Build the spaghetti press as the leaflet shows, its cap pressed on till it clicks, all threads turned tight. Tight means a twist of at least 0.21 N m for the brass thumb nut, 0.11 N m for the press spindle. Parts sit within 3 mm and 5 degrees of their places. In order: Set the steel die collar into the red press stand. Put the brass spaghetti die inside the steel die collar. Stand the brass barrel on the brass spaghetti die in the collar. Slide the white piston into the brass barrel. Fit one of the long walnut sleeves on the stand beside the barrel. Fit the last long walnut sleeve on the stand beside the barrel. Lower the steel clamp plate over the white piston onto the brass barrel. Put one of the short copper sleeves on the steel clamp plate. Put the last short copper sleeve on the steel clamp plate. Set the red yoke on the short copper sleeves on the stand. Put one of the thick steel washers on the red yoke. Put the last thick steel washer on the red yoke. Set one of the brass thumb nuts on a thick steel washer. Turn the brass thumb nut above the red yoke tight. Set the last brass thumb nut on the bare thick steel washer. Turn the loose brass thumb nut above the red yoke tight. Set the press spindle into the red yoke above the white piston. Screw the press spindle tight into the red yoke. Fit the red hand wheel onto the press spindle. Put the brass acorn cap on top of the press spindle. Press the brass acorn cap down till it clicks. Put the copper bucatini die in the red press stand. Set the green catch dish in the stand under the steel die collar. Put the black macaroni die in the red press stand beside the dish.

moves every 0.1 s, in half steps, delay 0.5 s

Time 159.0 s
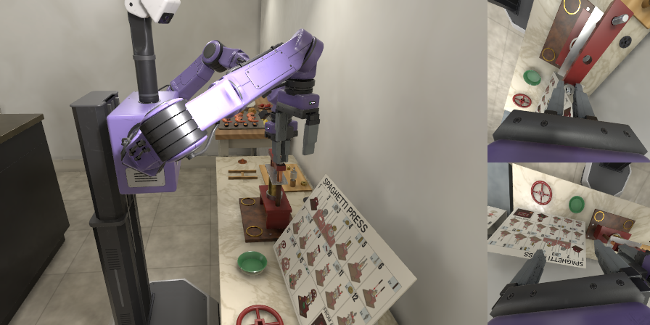C524 R531569425500600500449500586094e470542375 L531603477504600493590500543020e475528543

hold
L500500500502500501512
hold
L500500500
L500500500500500500500
L499492502
L499476502
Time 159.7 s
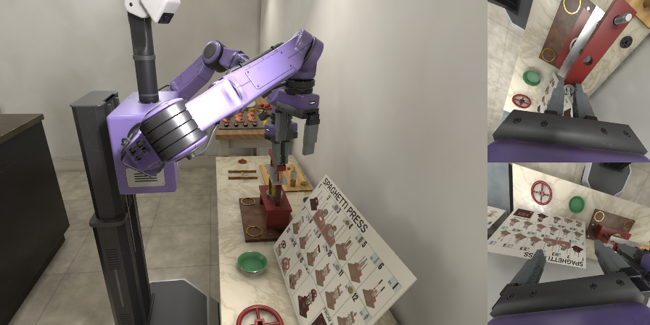C524 R531569425500600500449500586094e470542375 L530604477504600493590500543021e476528543

L499450509
L502424520
L502418546500494500500
L504428580500486500500
L505458612501478503500e475472578
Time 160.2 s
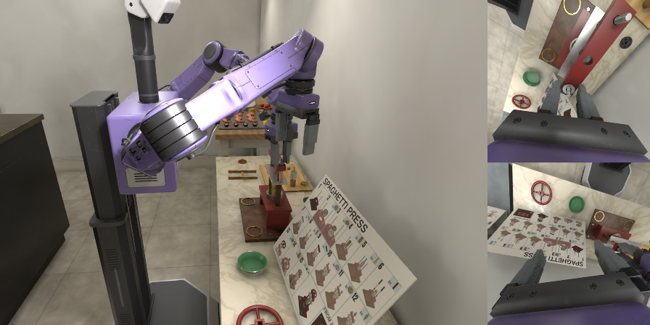C524 R531569425500600500449500586094e470542375 L530603477503600493590500543032e475527543

L507490632501476503500
L507516639502476504503
L507530639503476502500
L507534636503476502500
L507536636502476501500e478502581
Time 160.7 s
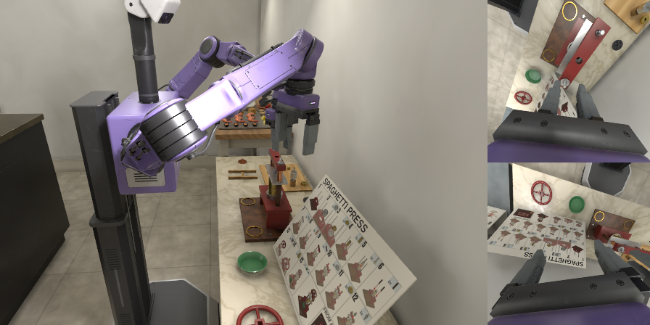C524 R531569425500600500449500586094e470542375 L531590485504600493588500547032e471522550

L507538636501476503500e479508579
L507544636501476503500e481512575
L508548635503476502500e482514567
L507554632503476502500
L505558628503476502503
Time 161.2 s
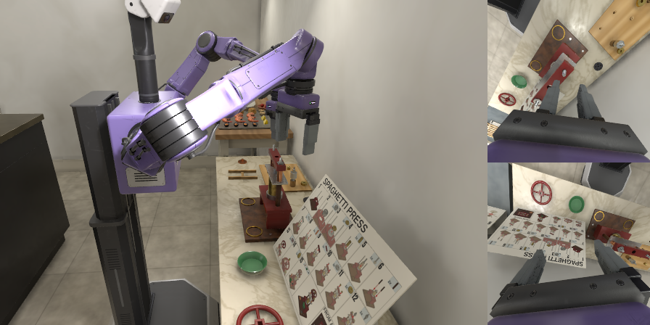C524 R531569425500600500449500586094e470542375 L533594514503600495578501562035e466520567

L506564626503476502500
L505570624503476502500
L506576622502476501500e497532550
L506578619502476501500e500536549
L505582616502476501500e504540547
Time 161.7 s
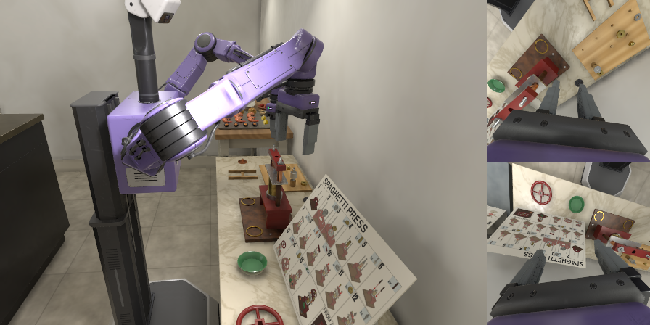C524 R531569425500600500449500586094e470542375 L534604541503600496567501574036e462523581

L504584614503476502500e508540540
L505586612502476501500
L505588612502476501503
L505588612502476501500
L504588614503476502500
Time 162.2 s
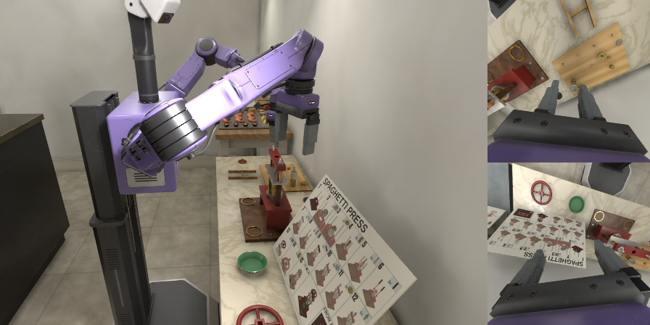C524 R531569425500600500449500586094e470542375 L535617562502600497555501583038e462529591

L505586612503476502500
L506586607502476501500e518560528
L505586598502478501500e517562525
L504582580503482499500e518560521
L502576558503488499500
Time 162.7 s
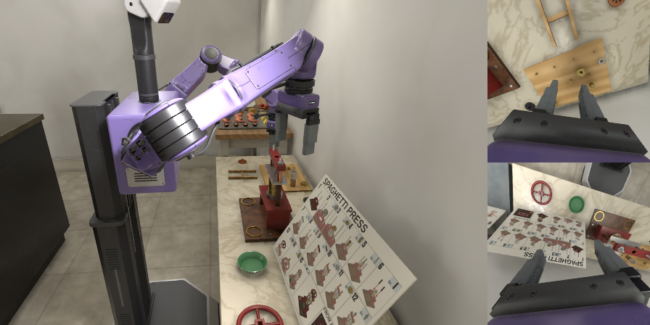C524 R531569425500600500449500586094e470542375 L536634585501600498541501591041e464538598

L501566536
L501556517
L502542508
L501526503
hold
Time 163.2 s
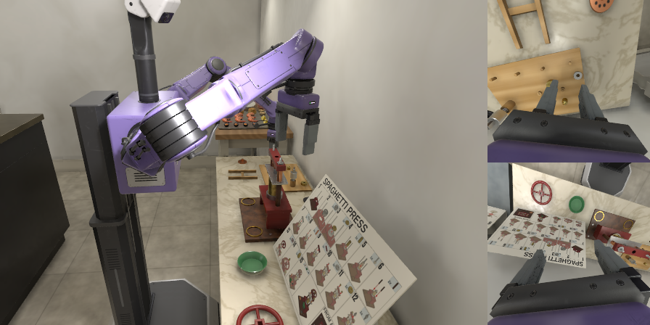C524 R531569425500600500449500586094e470542374 L537652605500600500526500596041e468550602

hold
L500500500
hold
hold
hold
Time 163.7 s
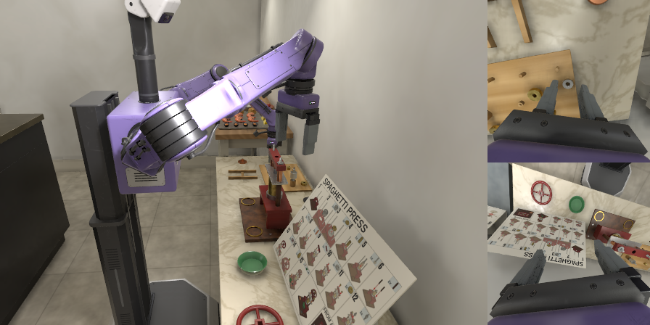C524 R531569425500600500449500586094e470542375 L537660608500600500525500597041e471555602

L501510498500498500500
L502520497
L502526497
L501528498
L501520498
L500514500
hold
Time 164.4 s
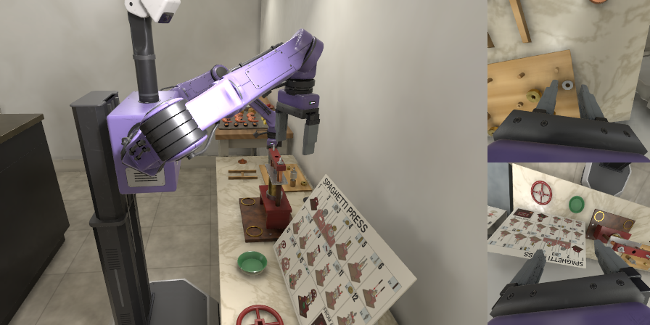C524 R531568425500600500449500586094e470542375 L538662608500600500525500597041e471556602

hold
hold
L500500500500500500460
hold
hold
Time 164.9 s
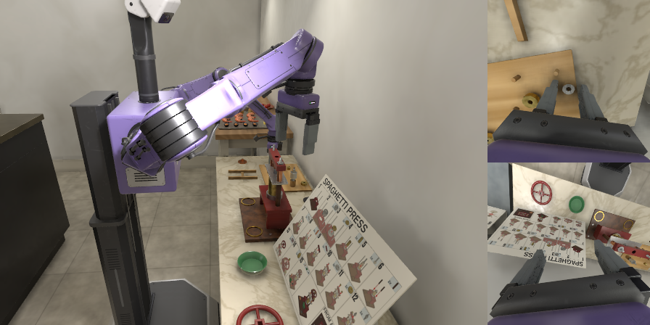C524 R531569425500600500449500586094e470542375 L538666607500600500524500597041e473558601

hold
hold
hold
L499484497
L500468493
L497446470500504500500
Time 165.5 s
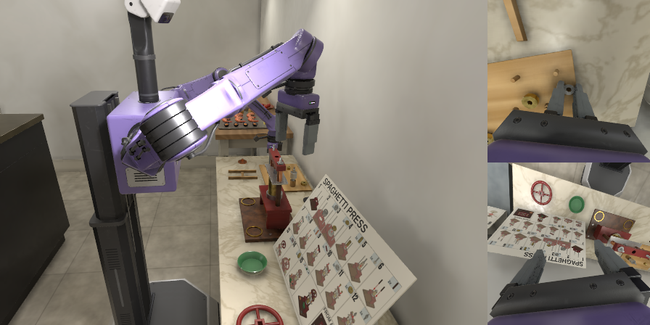C524 R531569425500600500449500586094e470542375 L538666607500600500524500597020e473558601

L493434444500506500500
L491422416500510500500e482434484
L490418399499510502500e483432478
L488416391499512502500e484434473
L488416387499512502500
L487418386499512502500
L487416386499512502500
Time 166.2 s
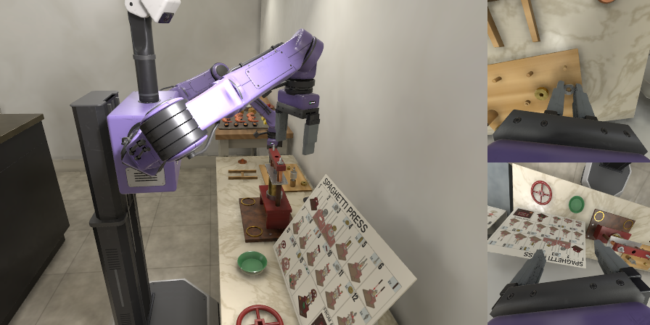C524 R531569425500600500449500586094e470542375 L537655599501600501528499596020e471550600

L487418386500510500500
L487416386500510500500e487448457
L487418386500510500500
L487418388499512502500
L487418388499512502500
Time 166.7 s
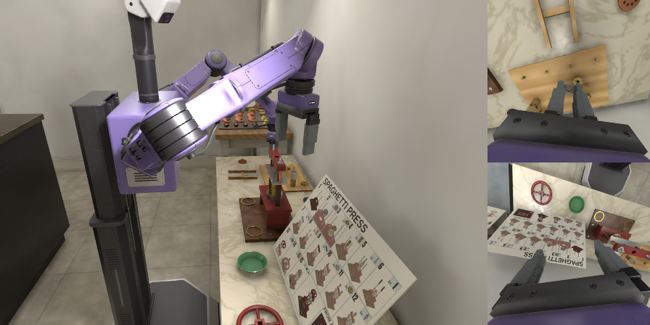C524 R531569425500600500449500586094e470542375 L535640579500600500535500594020e468537593

L488418387499512502500
L487416386500512500500
L487416386500512500500e491468450
L487416386500512500500
L488418387499512502500
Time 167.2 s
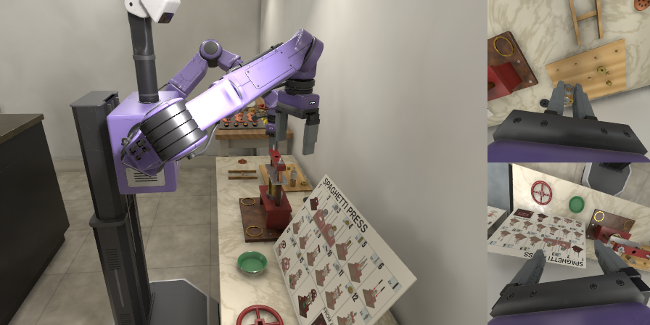C524 R531569425500600500449500586094e470542375 L533624557500600500541500591020e465527584

L488418387499512502500
L488418387499512502500
L489422389498510499500
L489432397498510499500
L490458414498508499500
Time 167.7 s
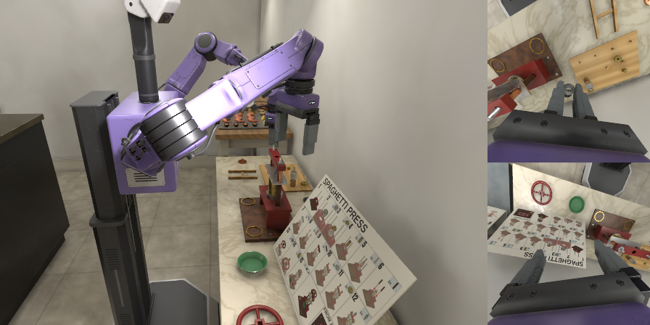C524 R531569425500600500449500586094e470542375 L530607534500600501549499587020e463520573

L492488434500508500500
L495516459e515508479
L498528477
L499526490
L499518497
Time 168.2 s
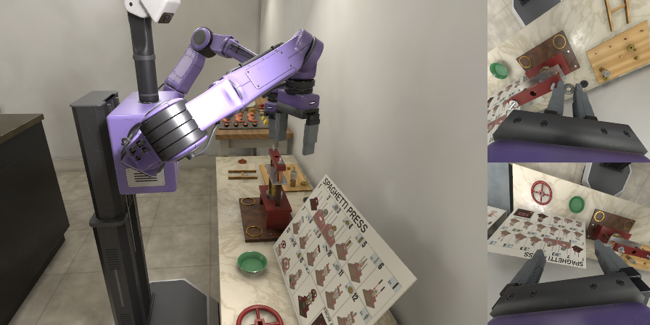C524 R531569425500600500449500586094e470542375 L528593513500600500555500584020e463516561

hold
hold
hold
hold
hold
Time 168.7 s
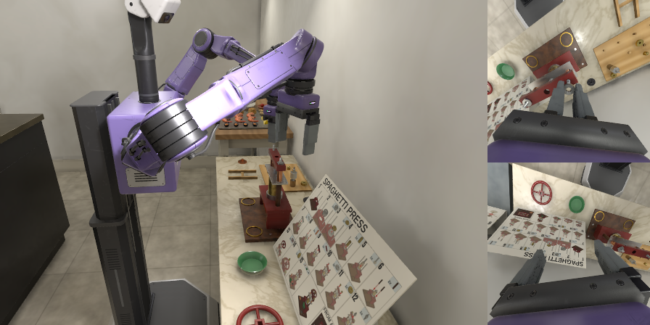C524 R531569425500600500449500586094e470542375 L528596507500600501557500582020e465518558

L499500502
L499504502
L499508502
L499512502
L499514502
L500514500
L500514500
L500514500
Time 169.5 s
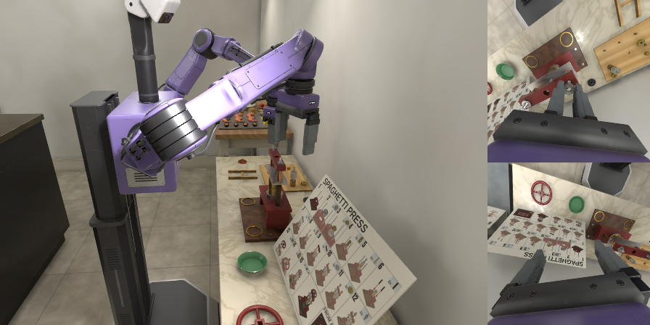C524 R531569425500600500449500586094e470542375 L527597507500600501557500582020e465518558

L500514500
L500512500
L500512500
L500512500
L500514500
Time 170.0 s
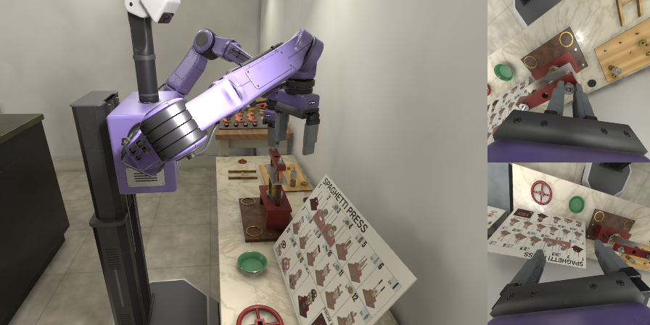C524 R531569425500600500449500586094e470542375 L527600508500600501557499582020e466518558

L500514500
L500512500
hold
hold
hold
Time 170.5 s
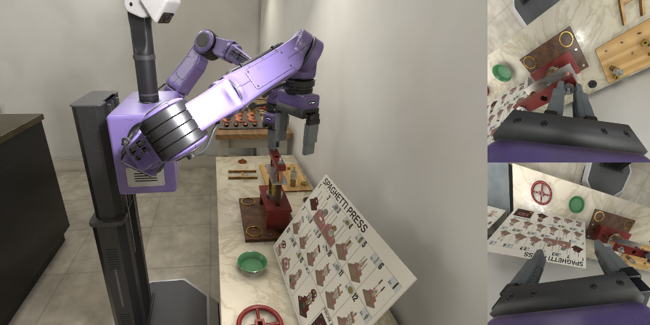C524 R531569425500600500449500586094e470542375 L528602507500600501557500582020e467519558

hold
L499500502499500502512
hold
hold
L500500500
L500492500
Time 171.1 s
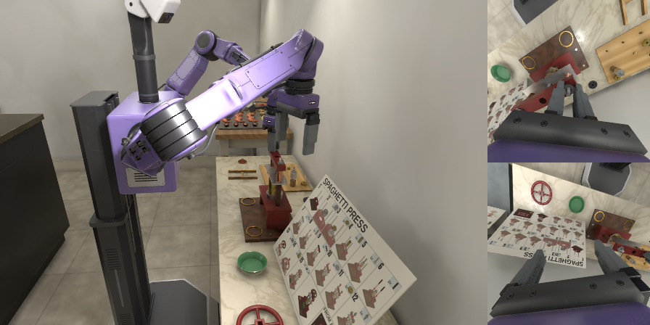C524 R531569425500600500449500586094e470542375 L528604507500600500557500582020e467519558

L500476500
L506452506501498498500
L515430517501496498500
L532438536499484497503
L549476557499464494500
L564524575499448494500
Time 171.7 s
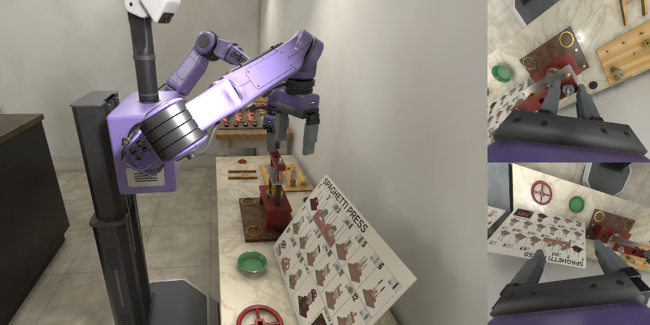C524 R531569425500600500449500586094e470542375 L527604508499600500557500582032e467519558

L571564582500442493500e528524513
L573584583500444493503
L572592581500448493500
L571594582500448493500
L571596582501448491500
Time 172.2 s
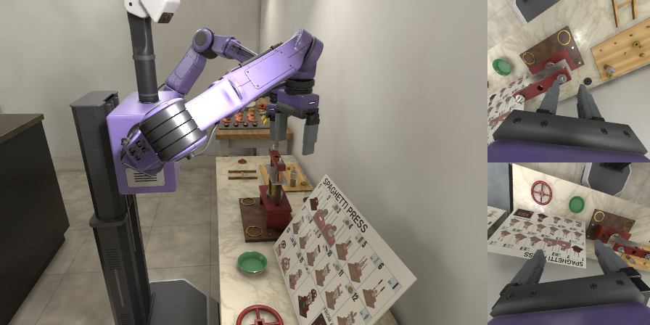C524 R530568425500600500449500586094e470542375 L532594513501600500548500588035e465518559

L571596582501448491504
L571596582501448491500
L571596582500448493500
L571598580501448491500
L565604574501450491504
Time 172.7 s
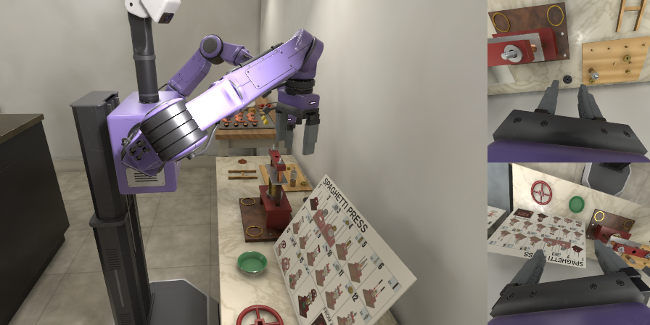C524 R531569425500600500449500586094e470542375 L547610529505600501512499599038e474526561

L557614567501452491500
L546620555500462493500
L534622540
L523610524
L511588512
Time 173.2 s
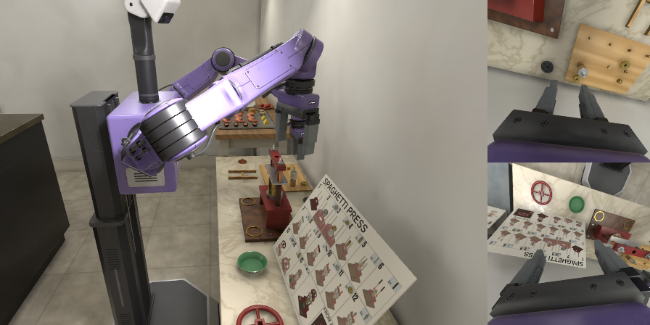C524 R531569425500600500449500586094e470542375 L561629545509600503476499597046e484538560

L505560503
L502534501
Le503512507
hold
hold
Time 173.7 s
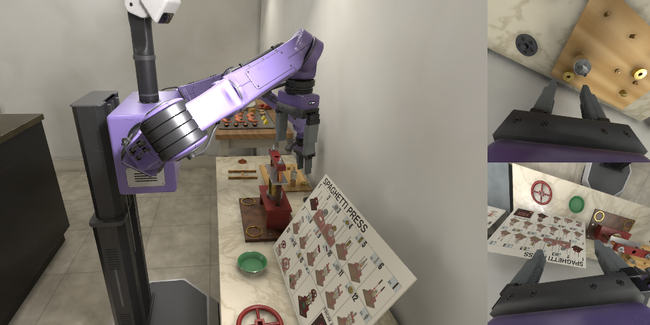C524 R531569425500600500449500586094e470542375 L569654555511599505457500590046e491555560

hold
hold
hold
L501514498
L501526498500498500500
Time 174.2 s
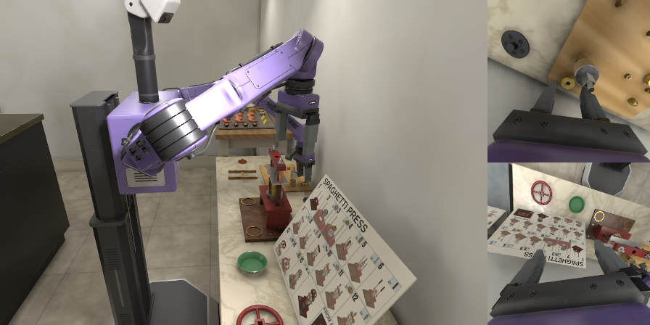C524 R531569425500600500449500586094e470542375 L569658555512599506457500590046e492558560

L501536498
L503536499
L501528498
L500518500
hold
hold
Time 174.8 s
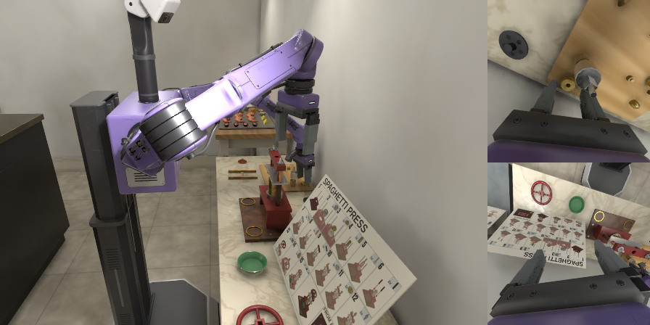C524 R531569425500600500449500586094e470542375 L569661555512599506457500590046e493561560

L500500500
L500500500500500500460
L500500500500500500460
L500500500500500500465
hold
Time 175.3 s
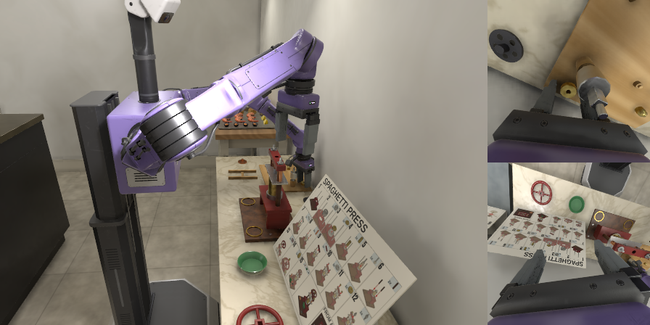C524 R531569425500600500449500586094e470542375 L569665555512599506456500590046e494563560

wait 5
L500484500
L498466499
L498434496
L493410489
L489388476500502500500
L482378465500506500500
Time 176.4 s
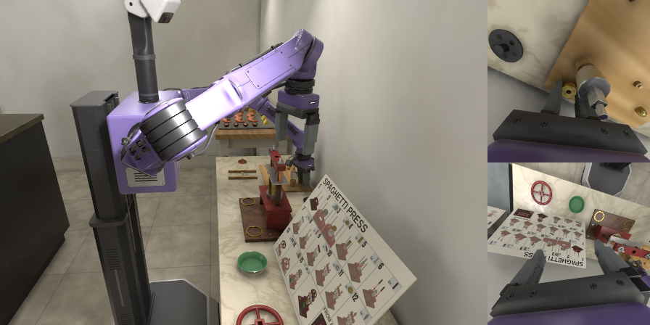C524 R531569425500600500449500586094e470542375 L569665555511599506456500590027e494563560

L474378448500508500500
L467382437499512502500
L461390426499512502500e457420482
L457396419499514502500e456428480
L455400413500514500500e455432477
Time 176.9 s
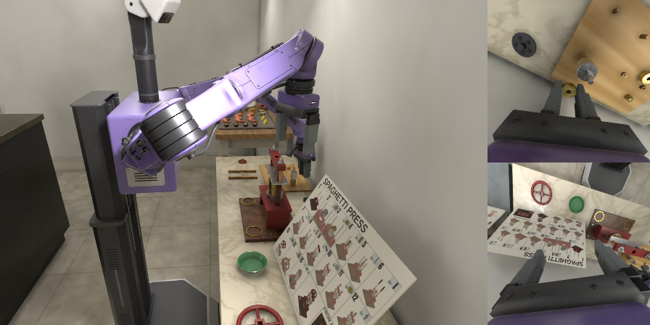C524 R531569425500600500449500586094e470542375 L568645551512599505458500591027e490550559

L454400412500514500500
L455402410500514500500
L453404409501514503500
L450412403501514503500
L448418399501514503500
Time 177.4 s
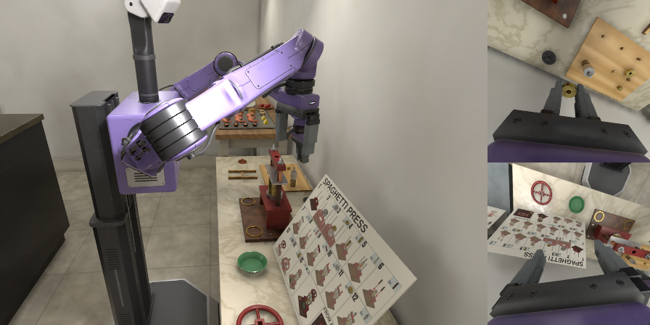C524 R531569425500600500449500586094e470542375 L561626538513599504465500594027e481534555

L445428392499514502500
L444436390500514500500
L442446386500514500500
L441456383500512500500
L438464381499512502500e481492462
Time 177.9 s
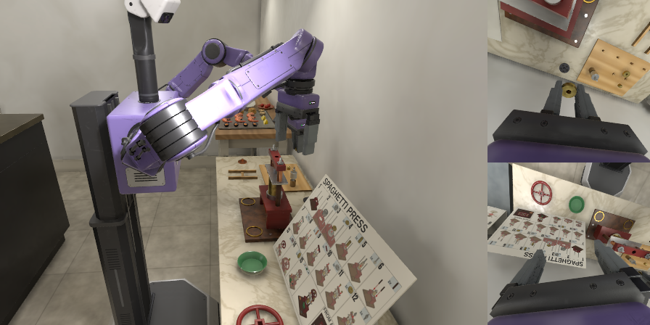C524 R531569425500600500449500586094e470542375 L552608520513599504474500597027e472524549

L440470380499512502500e492500471
L442472388499512502500e502506482
L449478400500512500500e504508482
L461492426e507510485
L474508451498506499500e510510492
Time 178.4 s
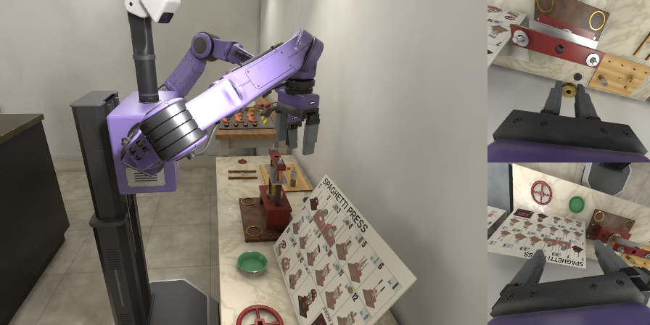C524 R531569425500600500449500586094e470542375 L540597497513599503482500598027e465519539

L485514474e512510500
L495512490e513508506
hold
hold
hold
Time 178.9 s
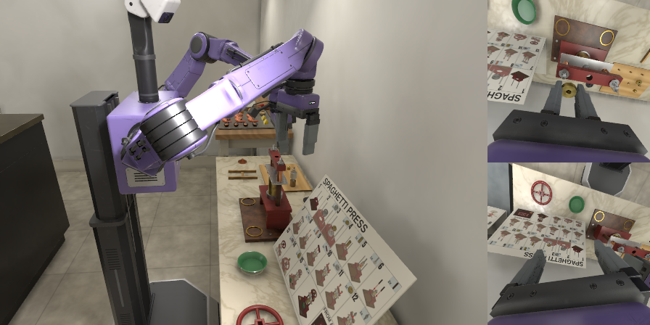C524 R531569425500600500449500586094e470542375 L531594479513599502489499599027e466520536

hold
hold
L500502500
L500506500
L500510500
L500512500502500501500
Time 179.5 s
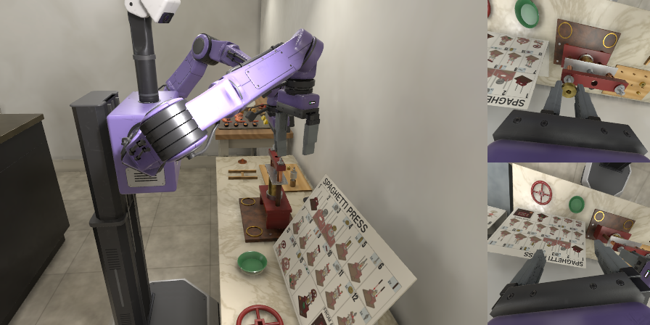C524 R531569425500600500449500586094e470542375 L530595477513599501490500599027e467521537

L500514500
L500514500
L500514500
L500514500
L499512502
L499514502
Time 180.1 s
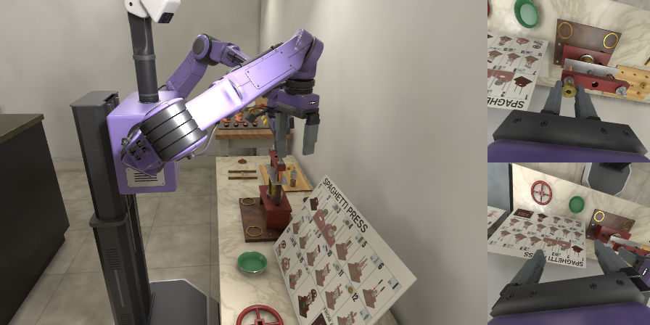C524 R531569425500600500449500586094e470542375 L530597477513599501490500600027e468522536

hold
L500508500
hold
hold
hold
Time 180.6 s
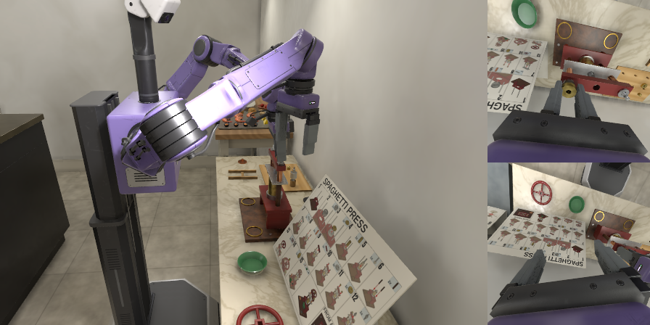C524 R531569425500600500449500586094e470542375 L530600477513599502490499600027e468522536

L498502499500500500511
L498500499499500502500
L500500500498500515500
L500500500496494526500
L502502501494458525500e528528496
L502502501495416516500e514516492
L500500500499380506500e504506493
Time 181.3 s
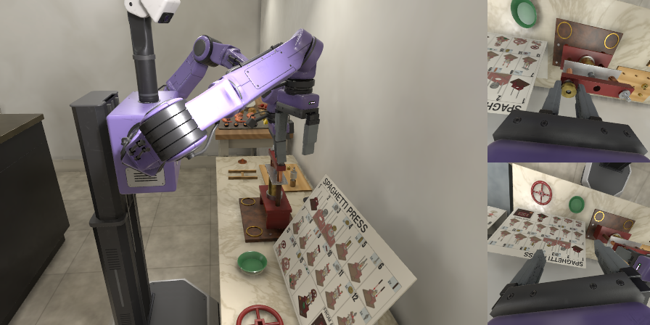C524 R531569425500600500449500586094e470542375 L530601477513599502490500599038e468523535

L498498499499364502500e501502498
L497498501500358500500e500500500
L500500500500360500500e502500501
L502500501500378500500e502500501
L502500501500410500462
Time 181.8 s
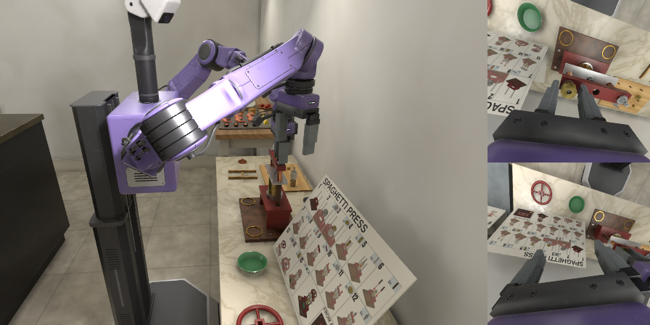C524 R531569425500600500449500586094e470542375 L531601477500600500466500594038e472526535

L500500500500484500500
L499500502500558500500e517512522
L500502500500614500500
L500502500500640500500e536528541
L500502500500646500500
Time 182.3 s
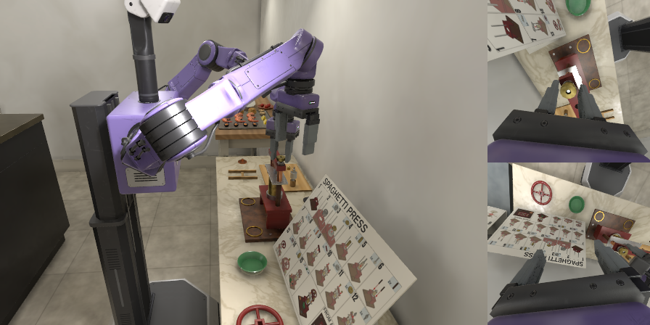C524 R531569425500600500449500586094e470542375 L531601477500600500403500525036e473526535

L500502500500648500500e538536541
L500502500500648500500
L500502500499650502500e536544537
L500502500499650502500
L500502500499650502500e534550528
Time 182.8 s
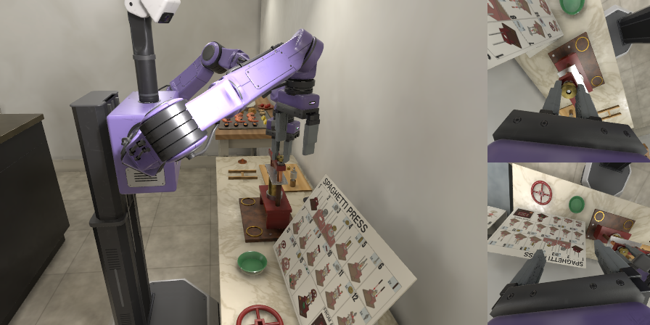C524 R531568425500600500449500586094e470542375 L530601477500600500435500576029e477530540

L500502500500648500500
L498502499500648500500e530552524
L498502499500648500500
L498502499500648500500e527556517
L498502499500648500500
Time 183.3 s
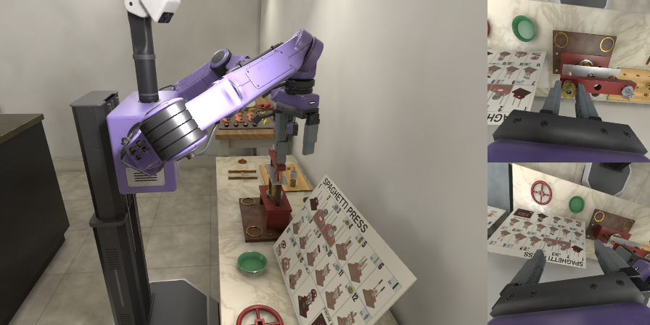C524 R531569425500600500449500586094e470542374 L530601477500600500530500595029e484538547

L498502499500650500500e524558510
L498502499500650500500
L498502499500650500500e521560504
L498502499500648500500
L498502499500648500500e517558496
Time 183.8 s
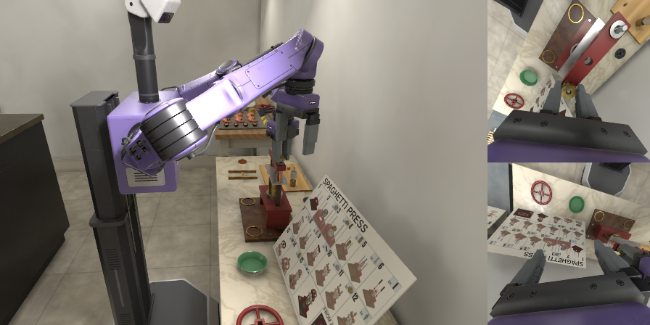C524 R531569425500600500449500586094e470542375 L531601478500600500594500535029e489547551

L498502499500648500500
L498502499500650500500e513558491
L498502499500650500500
L498502499500650500500e510560485
L498502499500648500500
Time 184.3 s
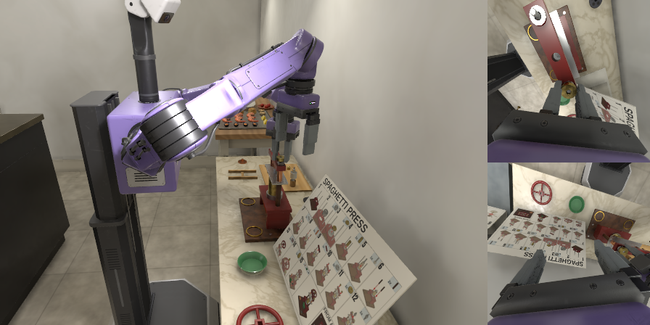C524 R531569425500600500449500586094e470542375 L531601478500600500579500439029e493558552

L498502499500648500500
L498502499500648500500e501526494
L498502499500646500500e500516496
L498502499500628500500e500506496
L498502499500602500500e500500500
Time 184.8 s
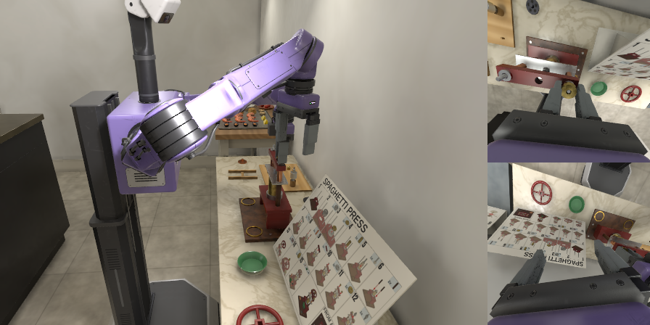C524 R531569425500600500449500586094e470542375 L531601477500600500480500402029e495569550

L497502501500564500500
hold
hold
hold
hold
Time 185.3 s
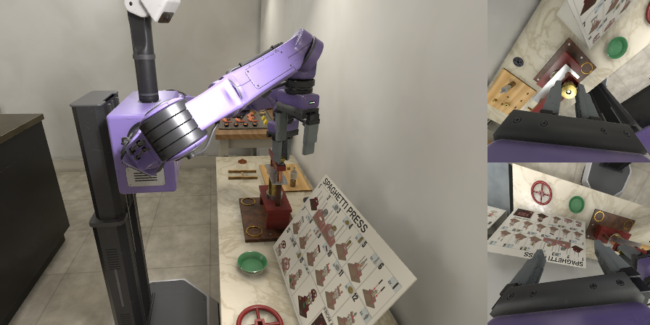C524 R531569425500600500449500586094e470542375 L531601477500600500410500456029e495573549

L499500502
hold
hold
hold
L499500502500500500500
